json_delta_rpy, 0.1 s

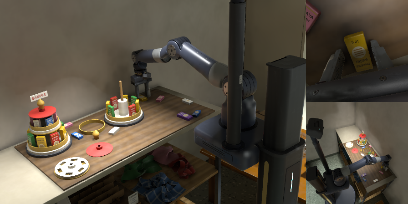R 732 57 43, 0 0 -100, -1 100 0, 50. Base. Camera -925 1080 890, 76 -50 -42, -57 -82 -6

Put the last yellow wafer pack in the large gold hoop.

{"arm": {"position": {"x": -0.1, "y": -0.1, "z": -5.5}}}
